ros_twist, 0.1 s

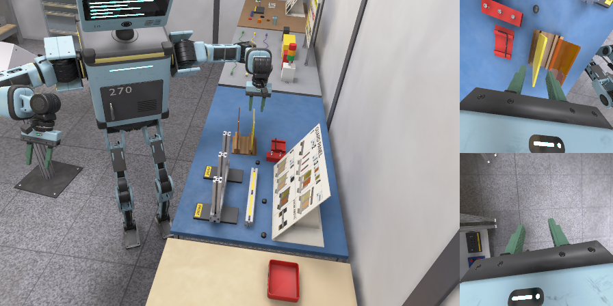R 407 -386 229, 33 -34 -88, -36 -91 21, 48. L 296 510 221, 0 0 -100, -44 -90 0, 41. Base. Camera 1479 -177 1043, -70 34 -63, 39 92 6

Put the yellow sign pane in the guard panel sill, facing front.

right_twist: {linear: {x: 0.000, y: 0.000, z: 0.000}, angular: {x: 0.00, y: 0.00, z: 0.00}}
right_gripper: {position: 0.048}
left_twist: {linear: {x: -0.001, y: 0.002, z: -0.049}, angular: {x: 0.00, y: 0.00, z: 0.00}}
left_gripper: {position: 0.041}
cmd_vel: {linear: {x: 0.000, y: 0.000}, angular: {z: 0.00}}
